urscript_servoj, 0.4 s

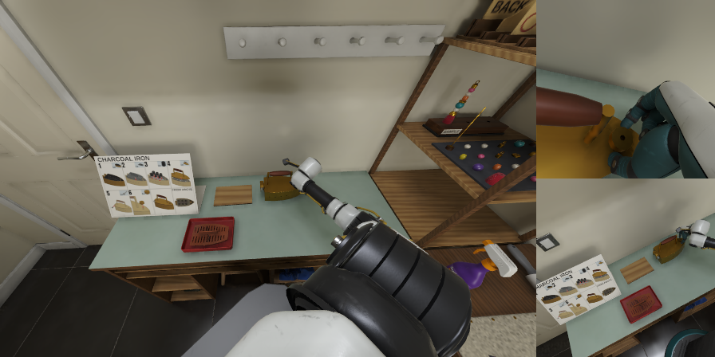R joints 2 43 79 15 -56 66, 428 -595 91, 14 9 -99, 50 -87 0, 18, tips 14 24 124, 15 70 126, 7 44 66, -10 42 59, -22 41 53. Torso joints 458. Base. Camera 50 -60 761, 53 -46 -72, -66 -75 0
servoj([0.0313, 0.7564, 1.3710, 0.2663, -0.9792, 1.1448])
rq_move(208)
set_thumb([0.014, 0.024, 0.124])
set_index([0.015, 0.070, 0.126])
set_middle([0.007, 0.044, 0.066])
set_ring([-0.010, 0.042, 0.059])
set_little([-0.022, 0.041, 0.053])
set_torso([0.458])
set_base([0.000, 0.000, 0.0000])

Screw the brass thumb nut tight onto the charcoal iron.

servoj([0.0170, 0.8985, 1.3064, 0.8687, -0.7651, 0.2711])
rq_move(206)
set_thumb([0.015, 0.024, 0.124])
set_middle([0.007, 0.044, 0.074])
set_ring([-0.010, 0.041, 0.065])
set_little([-0.022, 0.040, 0.058])
set_base([0.000, 0.000, -0.0002])
